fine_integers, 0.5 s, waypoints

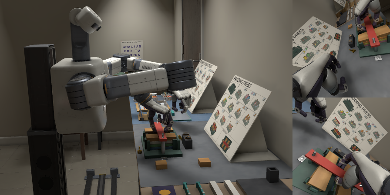R 360 -1 881, 2 -1 -100, 100 -1 2, 31, tips 15 21 124, 24 68 126, 6 68 125, -10 42 56, -22 41 51. L 476 217 888, -1 -1 -100, -50 86 0, 17, tips 17 -24 106, 17 -70 108, 6 -43 75, -10 -41 66, -21 -39 60. Base. Camera 213 -1449 1328, 6 98 -21, 100 -7 -3
36013,-62,88091,22148,21971,98,3144,1464,2117,12444,2401,6751,12552,642,6771,12542,-968,4223,5644,-2191,4148,5149,47582,21718,88766,8185,-30258,84,1721,1700,-2434,10639,1717,-6969,10763,611,-4342,7472,-961,-4054,6643,-2132,-3898,5991,0,0,0

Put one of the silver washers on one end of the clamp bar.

36004,-66,89186,22144,21971,104,3894,1458,2020,12416,2401,7351,12552,636,7393,12472,-969,4023,6244,-2105,3897,5827,47580,20614,88779,7982,-30320,104,1697,1677,-2355,10625,1702,-6963,10772,604,-4321,7457,-965,-4054,6573,-2102,-3904,6019,0,5,-4
